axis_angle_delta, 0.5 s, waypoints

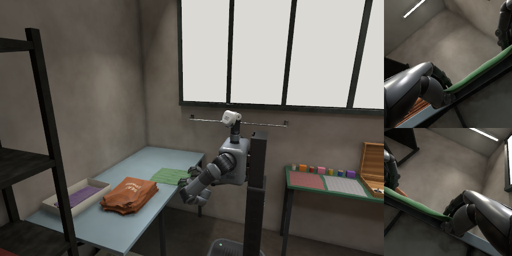R 471 -237 803, 88 27 -39, 40 0 91, 13, tips 17 31 123, 25 60 125, 6 61 125, -14 62 122. L 472 -49 802, 92 -5 -38, -38 0 -92, 13, tips 17 -32 123, 25 -62 125, 6 -62 125, -14 -61 121. Base. Camera -168 1368 1680, 35 -90 -26, -93 -36 -1

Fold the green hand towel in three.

right position: 0.0 0.0 -0.1; rotation: 0.55 0.84 -0.03 0.1; gripper: 0.0; thumb: 0.0 0.7 0.0; index: -0.1 -0.9 0.0; middle: 0.0 -0.8 0.0; ring: 0.0 -0.5 -0.1
left position: 0.0 0.0 -0.1; rotation: -0.05 1.00 0.00 0.4; gripper: 0.0; thumb: 0.0 -0.8 0.0; index: -0.1 0.9 -0.1; middle: 0.0 0.4 -0.1; ring: 0.1 0.9 0.0
base: 0.0 0.0 0.0
